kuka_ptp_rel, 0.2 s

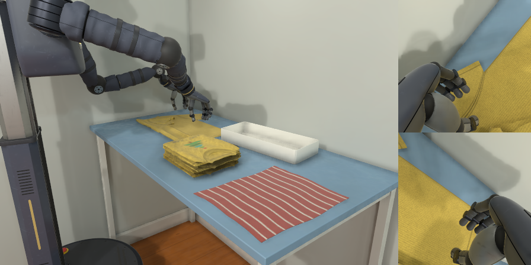R joints 70 5 -104 71 -143 54 -104, 581 75 83, 1 0 -100, 97 24 1, 38, tips 15 20 124, 21 73 125, 4 74 125, -12 74 122, -27 76 109. L joints 16 24 0 84 28 -64 -7, 579 363 72, 1 1 -100, -100 7 -1, 38, tips 15 -20 125, 21 -74 125, 4 -74 126, -12 -73 122, -28 -76 109. Torso joints 803. Base. Camera 135 -1197 442, 32 90 -30, 94 -34 -2

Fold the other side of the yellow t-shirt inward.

R: PTP_REL {A1 0.24, A2 0.57, A3 -0.03, A4 1.91, A5 -0.88, A6 1.03, A7 1.15}
R: GRIP(38.2)
L: PTP_REL {A1 -1.00, A2 0.25, A3 0.43, A4 1.72, A5 0.11, A6 -0.40, A7 0.35}
L: GRIP(38.2)
SET_base({forward 40.8, left 0.0, turn_left -0.08})
